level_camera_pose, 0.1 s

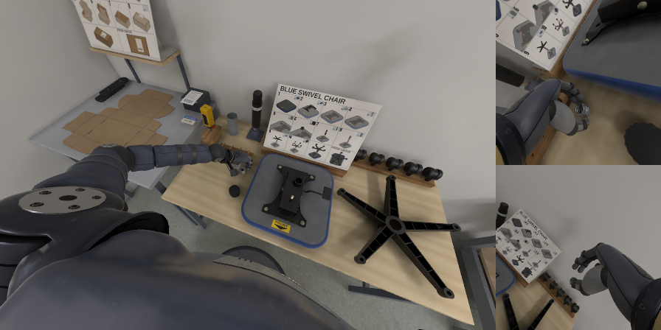R 523 195 222, 1 94 34, 2 -34 94, 17, tips 15 31 124, 23 62 125, 6 63 125, -10 40 66, -21 39 60. L -26 702 432, 0 100 0, -84 0 -55, 41, tips 15 -19 124, 23 -75 125, 7 -75 125, -10 -40 66, -21 -39 60. Base. Head 21 57. Camera 728, 0 84 55, 100 0 0
R631549305501594534502466594017t500500500i500500500m500500500r500500500l500500500 L493676358500600500416500445041t500500500i500500500m500500500r500500500l500500500 B500500500 E500500

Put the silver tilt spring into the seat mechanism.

R631549306501594534502466594017 L493675358500600500416500445035t500495500i500504500m500505500r499500500l501500500 E499500
